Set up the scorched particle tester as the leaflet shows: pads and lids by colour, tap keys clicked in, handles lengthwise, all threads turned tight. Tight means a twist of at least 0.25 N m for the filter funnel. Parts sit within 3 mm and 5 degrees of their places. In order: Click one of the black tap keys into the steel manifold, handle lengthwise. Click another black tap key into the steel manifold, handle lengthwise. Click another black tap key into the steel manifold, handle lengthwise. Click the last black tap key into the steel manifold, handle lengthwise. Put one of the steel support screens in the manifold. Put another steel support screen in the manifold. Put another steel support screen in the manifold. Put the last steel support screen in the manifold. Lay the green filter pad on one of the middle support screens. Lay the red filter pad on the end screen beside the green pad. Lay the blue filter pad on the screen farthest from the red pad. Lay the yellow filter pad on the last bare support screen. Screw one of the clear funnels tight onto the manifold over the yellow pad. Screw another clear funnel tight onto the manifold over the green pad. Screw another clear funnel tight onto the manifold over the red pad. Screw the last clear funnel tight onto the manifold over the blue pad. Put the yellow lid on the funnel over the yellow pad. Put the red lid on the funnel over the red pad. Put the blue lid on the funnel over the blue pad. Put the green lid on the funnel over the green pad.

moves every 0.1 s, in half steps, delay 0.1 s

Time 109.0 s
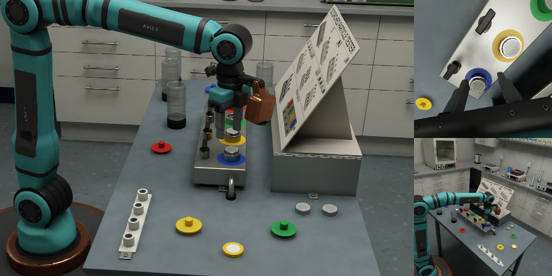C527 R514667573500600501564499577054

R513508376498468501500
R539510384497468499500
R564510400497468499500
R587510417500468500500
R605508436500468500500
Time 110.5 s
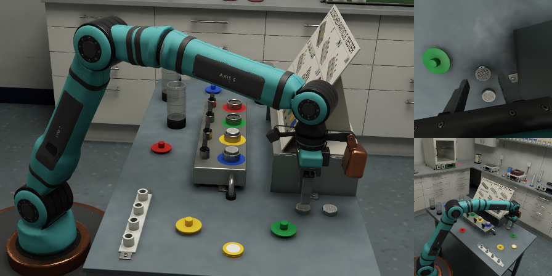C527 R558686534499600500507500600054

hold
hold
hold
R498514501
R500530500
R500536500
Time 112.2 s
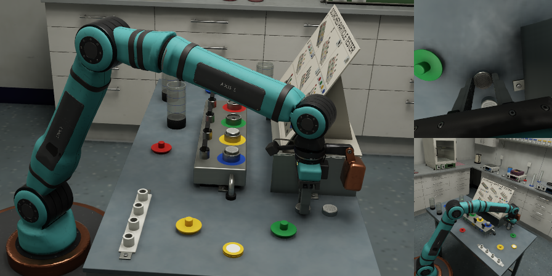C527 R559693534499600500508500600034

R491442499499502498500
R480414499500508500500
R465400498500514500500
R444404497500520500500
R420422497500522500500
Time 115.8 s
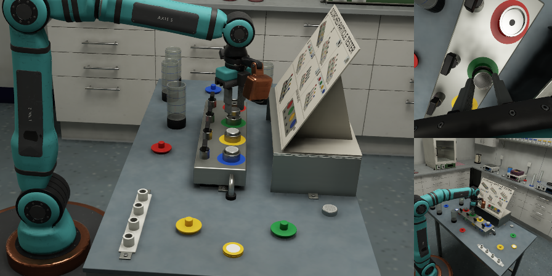C527 R521672625499600500581501559034

R497514499
R498516501
hold
hold
R497500499
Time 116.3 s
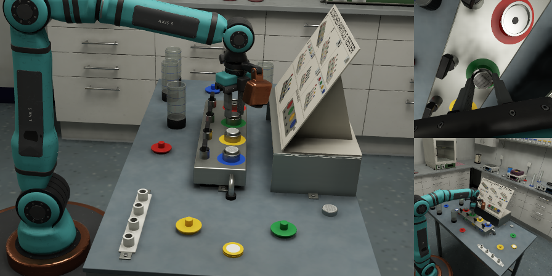C527 R521675625500600500581500559034

hold
hold
R497500499500500500520
hold
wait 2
R496486499
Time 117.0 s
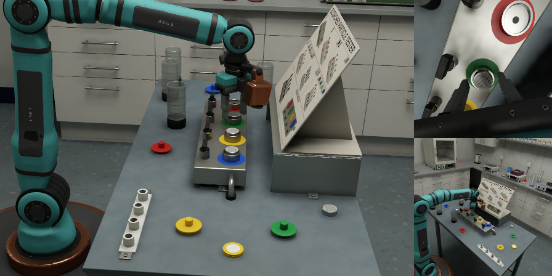C527 R521675625499600500581501559054

R497470499
R498454482
R497444456500498500500
R496450425502494499500
R496462395500490500500
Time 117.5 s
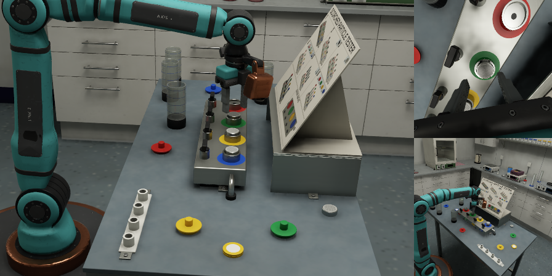C527 R521667619500600500580500560054

R495480376500488500500
R496492365500488500500
R494500362499486498500
R494506360497486499500
R494510360497486499500
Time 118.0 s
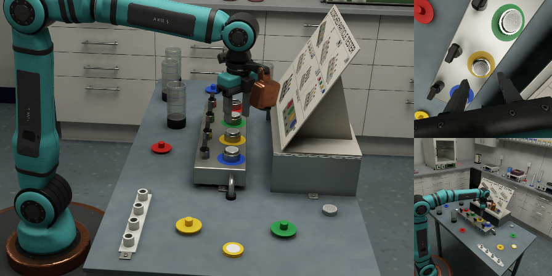C527 R521665590500600501574499567054

R494516362498486501500
R496518361498486501500
R497520363498486501500
R501520363497488499500
R508520363497488499500
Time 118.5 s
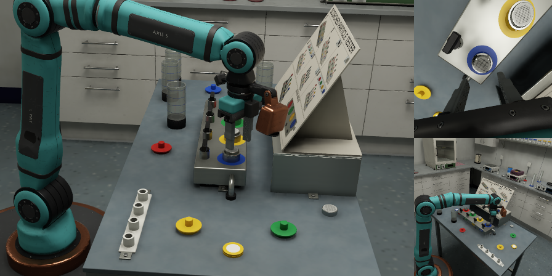C527 R521669560500600501566500575054

R517522364498486501500
R526522367500486500500
R537524378500486500500
R549522395497488499500
R562518418497490499500
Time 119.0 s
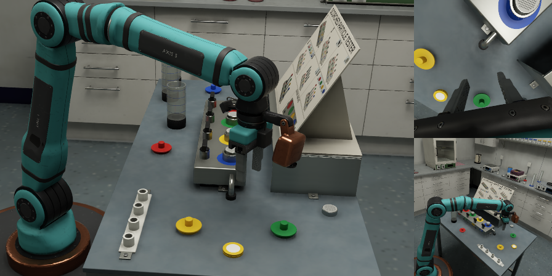C527 R528674532500600501559499581054

R575514443498490501500
R591512469500490500500
R607510495500488500500
R619510518499488498500
R626510531499486498500
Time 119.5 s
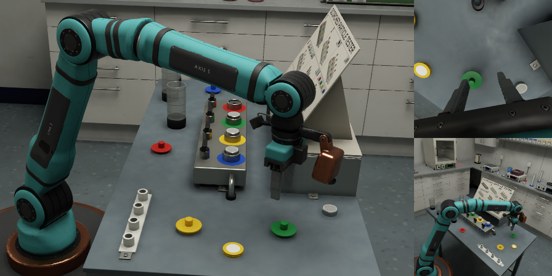C527 R549677525500600501552500586054

R626516537499488498500
R619526535500490500500
R596538531500492500500
R563544520
R529536511
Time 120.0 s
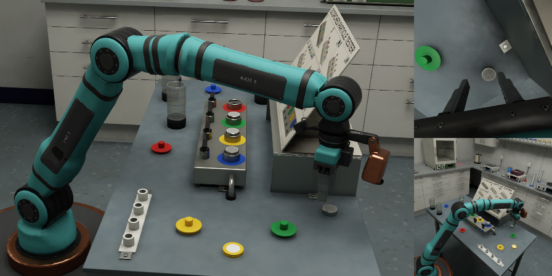C527 R573684532499600500545500589054

hold
hold
hold
R497516499
R497534499
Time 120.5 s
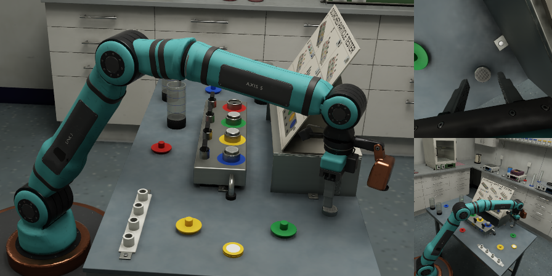C527 R574687533500600500545500589054

R497540499
R498530501
R498514501
hold
hold
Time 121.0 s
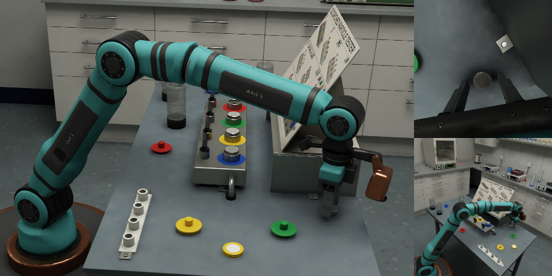C527 R574694533500600500545500589054

hold
R497498499500500500460
R497498499500500500460
R497498499500500500460
R498496501499500498490
R498494501499500498490
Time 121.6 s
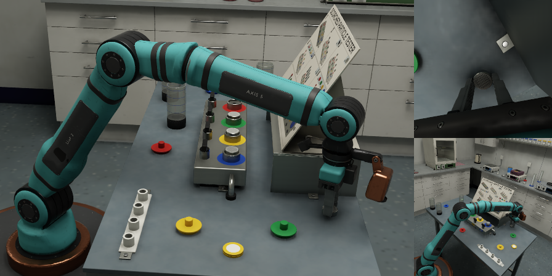C527 R574694533500600500545500589034

R496478501500500500490
R494458500
R480426499
R462404495
R431400491
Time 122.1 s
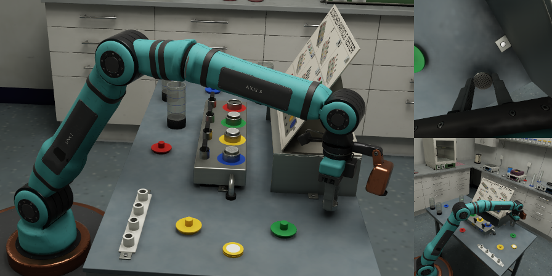C527 R573686533500600500545500589034

R404414488
R382438485500504500500
R374458486500506500500
R373476491500508500500
R381488501500508500500
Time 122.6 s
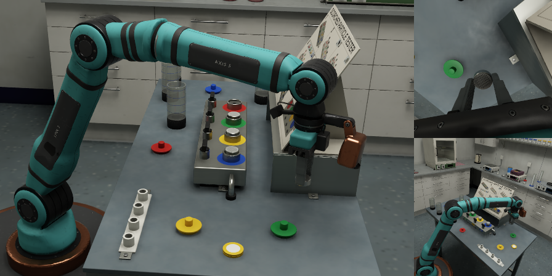C527 R550671530501600500547500588034

R392492520500508500500
R404492541500508500500
R418490566501508502500
R430490587501508502500
R446488609501508502500
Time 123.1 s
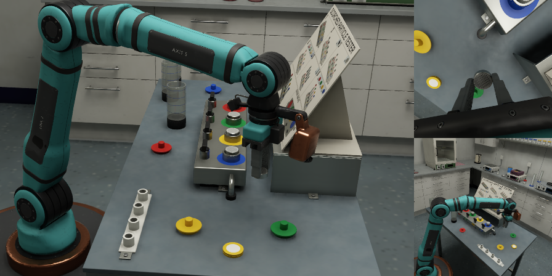C527 R529669537501600500552499585034

R458488624500508500500
R469488632500508500500
R476488634500508500500
R486490637500510500500
R492488637502510499500
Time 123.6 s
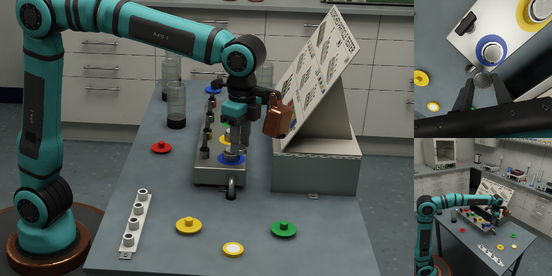C527 R521667565500600499558500582034

R499488637502510499500
R503488637502508499500
R505490637502508499500
R506490638502510499500
R506492638502510499500
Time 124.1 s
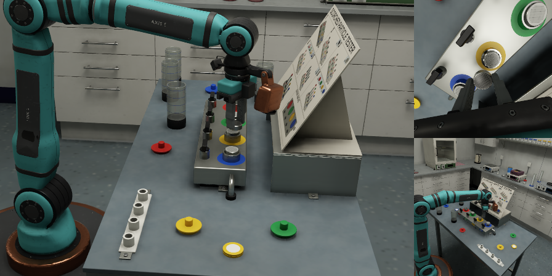C527 R521666595500600499563500577034

R506492638502510499500
R506492638502508499500
R507494636502508499500
R507498636503510501500
R507502636503510501500
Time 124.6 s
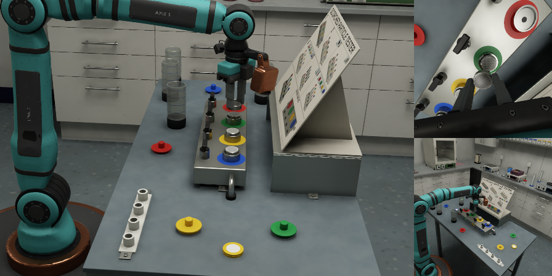C527 R522665625501600499569500573034

R505508632502508499500
R505514619502506499500
R502524589
R503528554
R501522525
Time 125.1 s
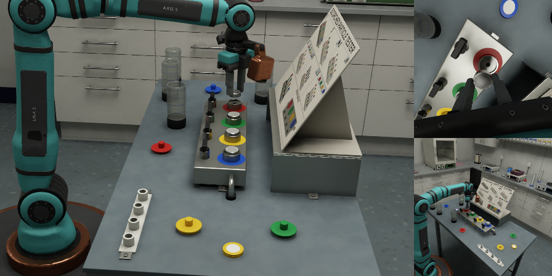C527 R523668650500600500572500569034

hold
R499500503
hold
hold
R498504501
R498510501
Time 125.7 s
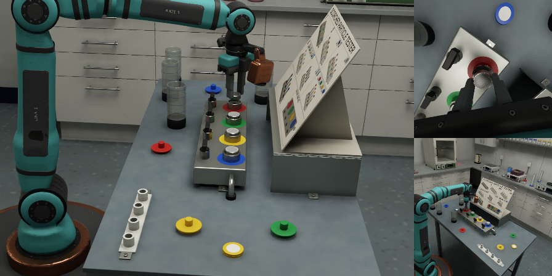C527 R523671652500600500572500569034

R498514501
R498514501
R496516499
R496516499
hold
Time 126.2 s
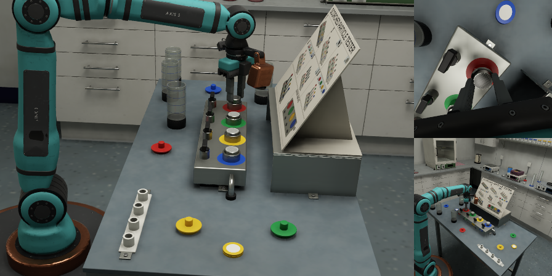C527 R523675652500600500572500569034

hold
hold
R498500501500500500528
hold
hold
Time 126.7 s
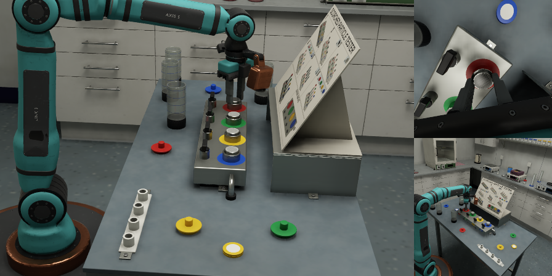C527 R523676652500600500572500569055

hold
R497488499
R498472501
R500454513
R503444533
